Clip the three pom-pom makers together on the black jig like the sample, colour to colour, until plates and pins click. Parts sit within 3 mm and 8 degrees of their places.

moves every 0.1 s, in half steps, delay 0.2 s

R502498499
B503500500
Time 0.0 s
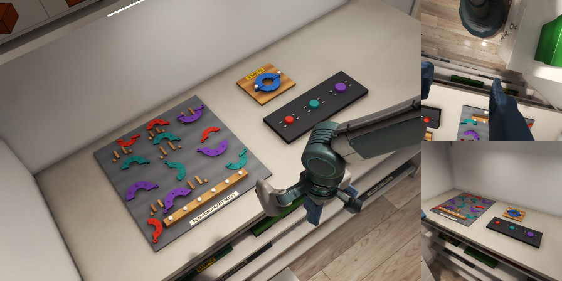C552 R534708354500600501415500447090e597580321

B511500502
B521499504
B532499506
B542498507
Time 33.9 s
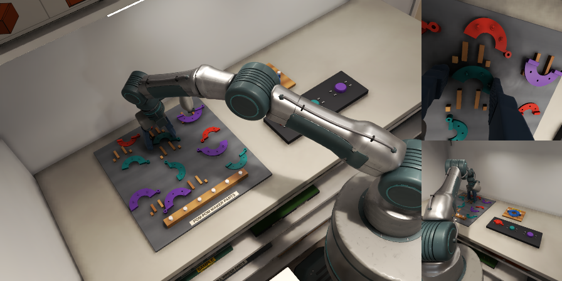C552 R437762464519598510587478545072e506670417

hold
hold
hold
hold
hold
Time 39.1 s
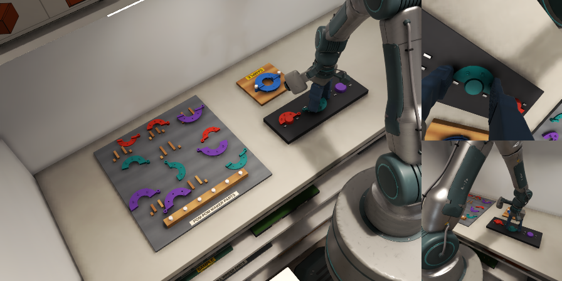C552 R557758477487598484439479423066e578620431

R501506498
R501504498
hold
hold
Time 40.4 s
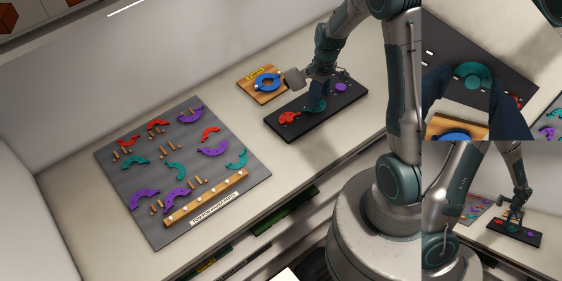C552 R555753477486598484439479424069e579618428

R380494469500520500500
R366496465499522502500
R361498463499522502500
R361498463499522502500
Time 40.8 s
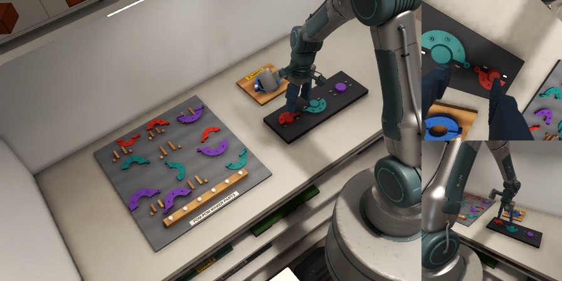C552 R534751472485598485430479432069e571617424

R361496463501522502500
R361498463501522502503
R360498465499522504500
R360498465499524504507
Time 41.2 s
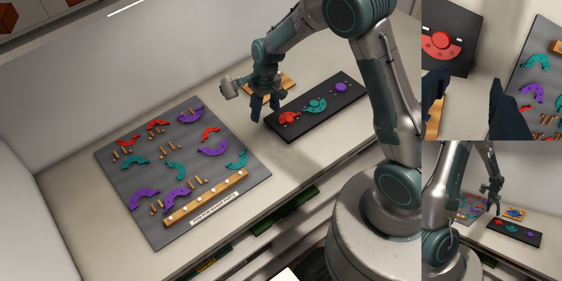C552 R504751464483598488420479444069e558619420

R360496465499524504500
R361496463499522502504
R360498465499522502500
R360498465501522504503
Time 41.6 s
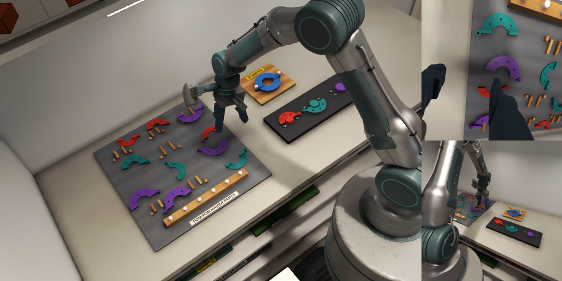C552 R475751457481598490412479458080e544624416

R361498468501522504500
R362496466501522502500
R361498468499524502500
R362498466499524504500
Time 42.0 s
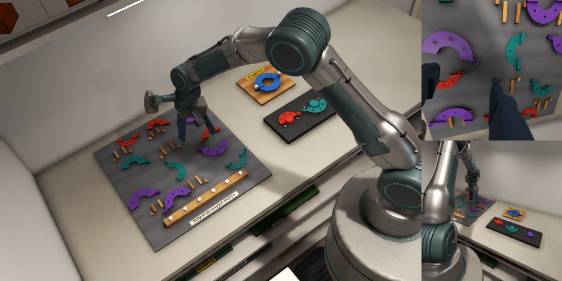C552 R446751450479598494406479473083e529633413

R361498468501522504500
R372498469501520504500
R387500473501518502500
R414504481501514502500
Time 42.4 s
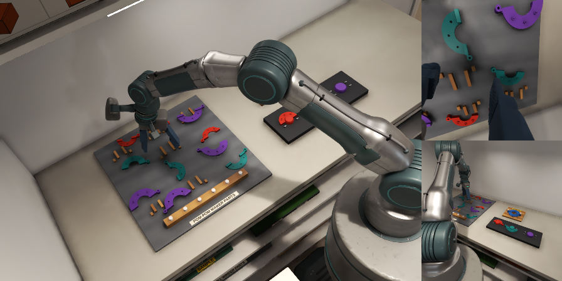C552 R417751442478598497403478488083e513649409

R443514488501510504500
R473520494
R492518498
R502512501
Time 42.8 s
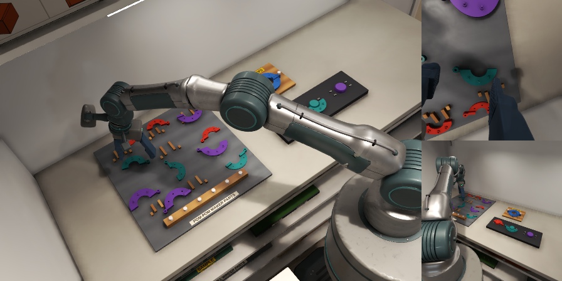C552 R400753438478597500403478497083e502667406

hold
R504498501500500500500
hold
hold
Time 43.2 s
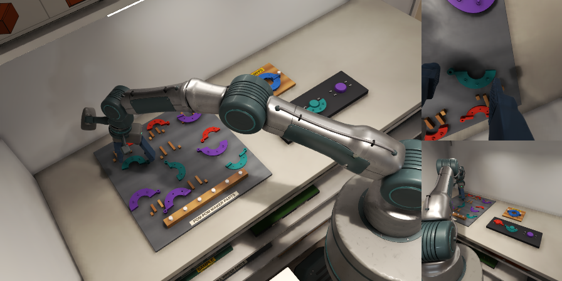C552 R399756438477597500403477497083e502669406

hold
hold
hold
R506496500
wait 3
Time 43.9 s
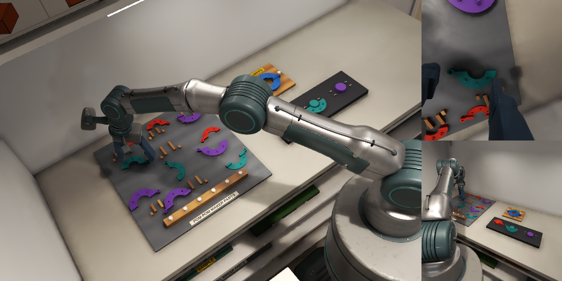C552 R400756438477597500403477497083e502669406

R501508502
R498518506
R498522506
R501516502
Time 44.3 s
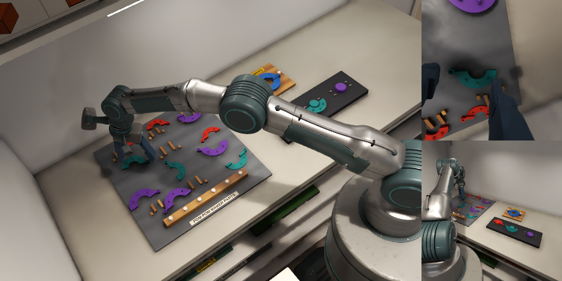C552 R400756439477597500403477497083e501670407

R504510499
R505506497
R504504499
R504502499
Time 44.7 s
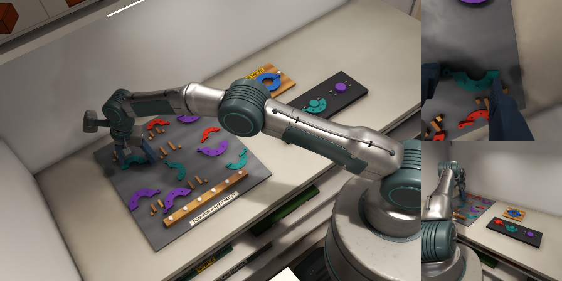C552 R399761439477597500403477497083e501673407

R506500500
hold
hold
R502498499500500500492
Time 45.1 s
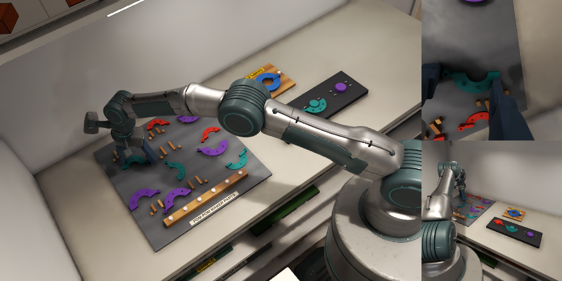C552 R399762439477597500403477497083e501673407

hold
hold
hold
hold
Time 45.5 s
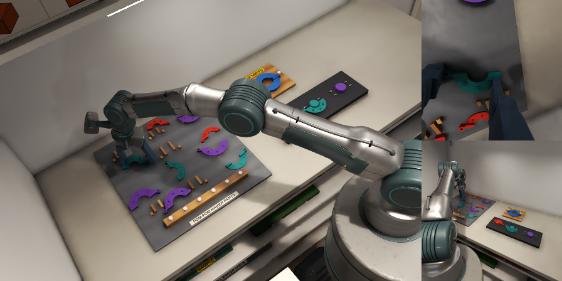C552 R400762439477597500403477497079e501673407

R502498499500500500496
hold
hold
R504498499
R504496499
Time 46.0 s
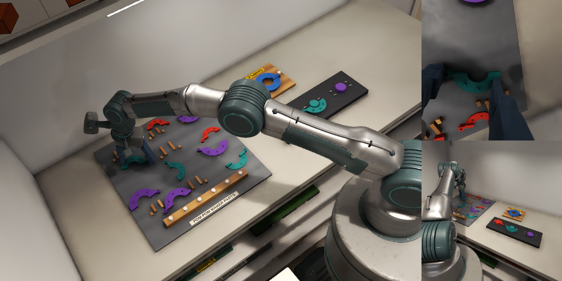C552 R399762439477597500403477497078e500674407

R504486499
R504474501
R510456503
R520448504499498502500
R545448511
R573460521500496500500
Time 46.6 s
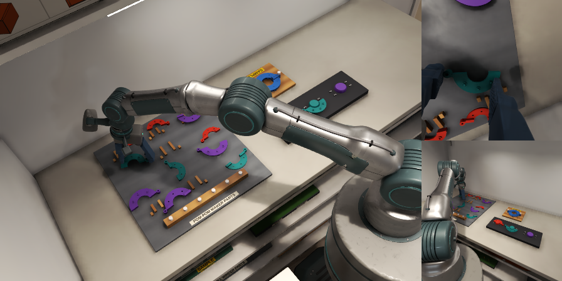C552 R400758440477597500403477497078e501671407

R603474532500494500500
R624488538501492498500
R636494540501492498500
R638498541499492498500
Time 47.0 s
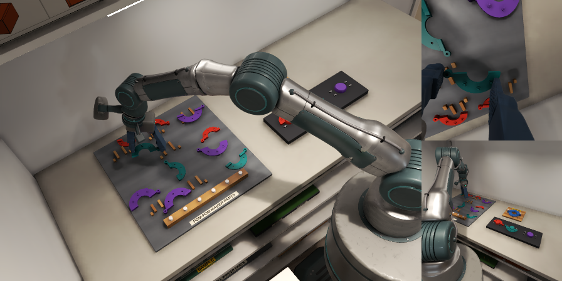C552 R413750444476597499403476494078e511653409

R638498541499492498500
R638498541499492498500
R638498541501492498500
R638498542501492498500
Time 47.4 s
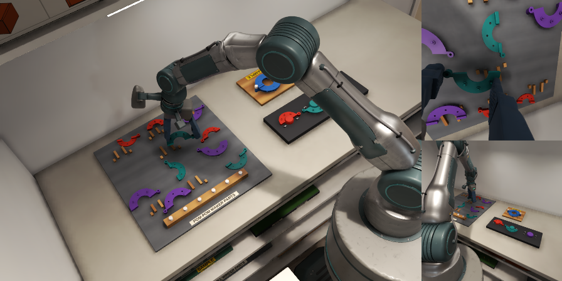C552 R441749453476597497404476489078e526636413

R638498542501492498500
R638498542501494498500
R638498542501494498500
R638498542499492498500
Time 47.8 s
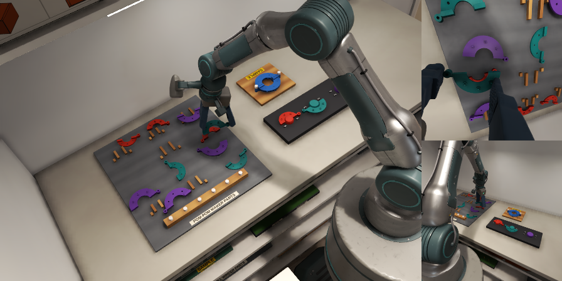C552 R470749461476597496404476483078e541626416

R638498542499492498500
R638498542501492498500
R638498542501492498500
R638498542501492498500
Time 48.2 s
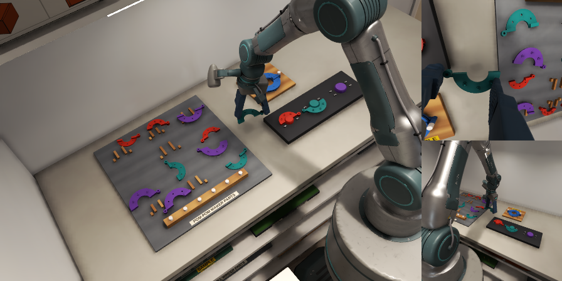C552 R498749470477597495405476478078e555620420

R636498542501492498500
R632498541501492498500
R620500537501492496500
R603504534499494496500
